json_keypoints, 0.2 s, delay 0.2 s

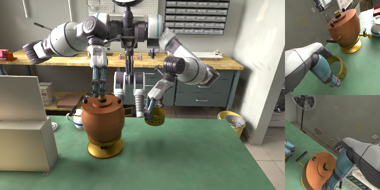R 750 -79 1152, 0 0 -100, 100 9 0, 119, tips 22 -24 146, 30 140 148, 5 140 149. L 691 162 989, -1 0 -100, -79 62 1, 92, tips 22 -2 154, 30 -116 157, 6 -114 154. Base. Camera 1518 78 1482, -90 2 -43, 1 100 2
{"right": {"points": [749.6, -78.1, 1272.0, 680.5, -85.1, 1152.0, 818.9, -72.2, 1152.1], "thumb": [21.9, -23.9, 146.0], "index": [29.6, 139.7, 147.5], "middle": [5.5, 140.5, 148.9]}, "left": {"points": [692.6, 162.9, 1109.1, 647.1, 197.1, 989.4, 735.7, 127.9, 988.7], "thumb": [21.6, -1.9, 154.4], "index": [30.0, -115.8, 157.0], "middle": [5.8, -113.8, 154.3]}, "base": [0.0, 0.0, 0.000]}

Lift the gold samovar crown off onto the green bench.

{"right": {"points": [748.2, -79.5, 1271.0, 679.2, -85.6, 1150.9, 817.6, -72.7, 1151.2], "thumb": [22.0, -23.9, 145.5], "index": [29.7, 140.0, 148.2], "middle": [5.5, 140.2, 149.0]}, "left": {"points": [691.2, 162.9, 1028.4, 651.7, 192.6, 908.6, 729.0, 132.3, 908.2], "thumb": [23.0, -41.7, 152.2], "index": [29.3, -96.9, 158.8], "middle": [6.0, -94.6, 152.3]}}
